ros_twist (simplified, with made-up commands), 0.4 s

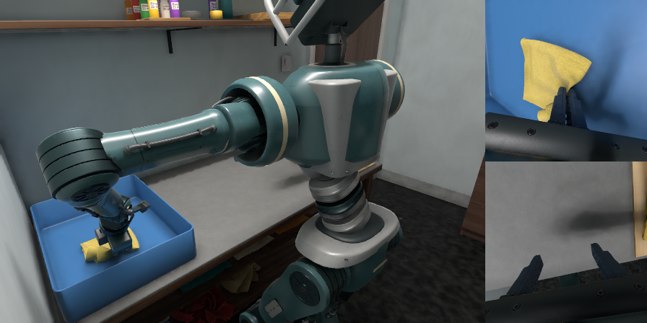R 328 -180 161, 7 -1 -100, 1 -100 1, 79. L 352 475 37, 50 1 -87, -87 0 -50, 4. Base. Camera -396 584 570, 73 -55 -40, -61 -79 -4

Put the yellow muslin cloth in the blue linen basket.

right_twist: {linear: {x: 0.000, y: 0.000, z: 0.000}, angular: {x: 0.00, y: 0.00, z: 0.00}}
right_gripper: {position: 0.079}
left_twist: {linear: {x: -0.004, y: 0.001, z: 0.002}, angular: {x: 0.00, y: -0.03, z: -0.02}}
left_gripper: {position: 0.024}
cmd_vel: {linear: {x: 0.000, y: 0.000}, angular: {z: 0.000}}
